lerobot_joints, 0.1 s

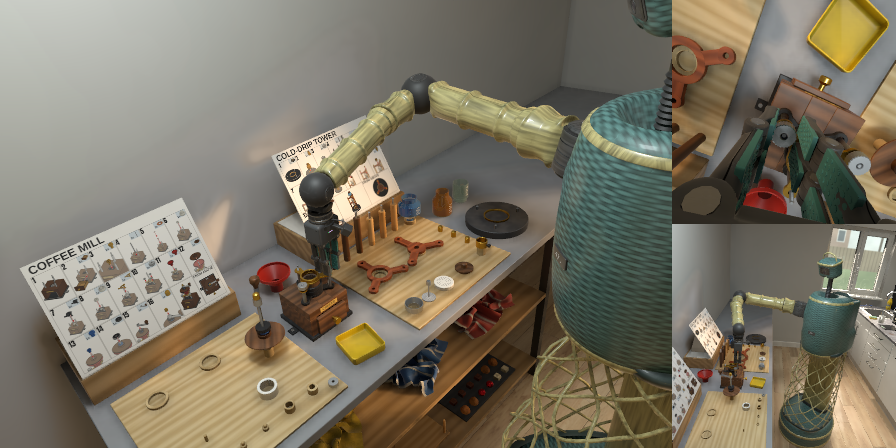R joints 100 56 71 111 -89 -78 -86, 696 -279 171, 1 -1 -100, 65 76 0, 23. Torso joints 709. Base. Camera 585 813 968, 6 -85 -52, -99 0 -11
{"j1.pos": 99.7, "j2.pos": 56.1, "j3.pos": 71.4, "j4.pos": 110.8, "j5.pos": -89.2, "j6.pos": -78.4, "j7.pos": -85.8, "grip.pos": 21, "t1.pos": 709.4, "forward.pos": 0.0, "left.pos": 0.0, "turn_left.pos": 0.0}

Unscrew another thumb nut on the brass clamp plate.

{"j1.pos": 99.1, "j2.pos": 56.3, "j3.pos": 72.0, "j4.pos": 110.8, "j5.pos": -89.4, "j6.pos": -78.4, "j7.pos": -111.9, "grip.pos": 18, "t1.pos": 710.3, "forward.pos": 0.1, "left.pos": 0.0, "turn_left.pos": 0.0}
